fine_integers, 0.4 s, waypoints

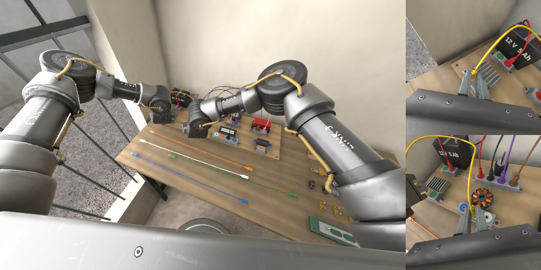R 606 102 59, 72 22 -66, 30 -95 0, 11. L 661 272 59, 68 31 -66, 42 -91 0, 11. Base. Camera 125 6 577, 63 5 -78, 8 -100 0
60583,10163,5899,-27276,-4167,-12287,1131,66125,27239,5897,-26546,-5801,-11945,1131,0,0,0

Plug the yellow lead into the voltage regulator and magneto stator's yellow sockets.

60615,10175,5274,-27338,-4191,-12168,28,66148,27248,5381,-26583,-5809,-11864,7,-3,0,0
